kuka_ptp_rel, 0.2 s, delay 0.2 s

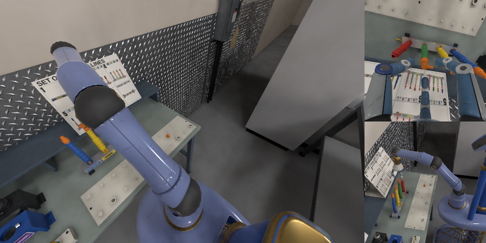R joints -14 33 -28 63 15 89 -83, 586 -20 300, -2 0 -100, 31 95 0, 50, tips 0 -33 147, 29 16 147, -28 16 146. Torso joints 531. Base. Camera -8 91 730, 43 -52 -74, -77 -64 0

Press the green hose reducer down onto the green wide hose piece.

PTP_REL {A1 -0.67, A2 -6.27, A3 -1.10, A4 12.79, A5 3.83, A6 -9.35, A7 4.68}
GRIP(49.9)
